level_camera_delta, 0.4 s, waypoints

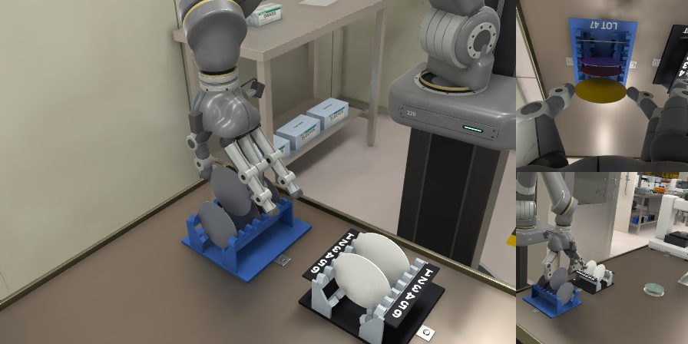R -74 454 685, 0 100 0, 75 0 -66, 93, tips 0 -61 176, 30 121 160, 0 55 178, -30 121 160. Camera 605, -3 54 84, 100 6 0

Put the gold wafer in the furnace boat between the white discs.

R516464486500500500485t500501500i500500500m500497500r500500500
